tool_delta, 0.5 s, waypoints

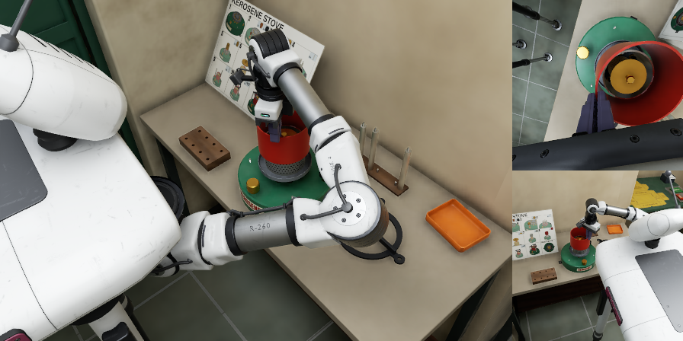R -14 730 785, 0 100 1, 30 -1 95, 3. Base. Camera 1773, -6 73 68, 100 8 0

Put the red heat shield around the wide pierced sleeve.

R500500549499500500497 B500500500
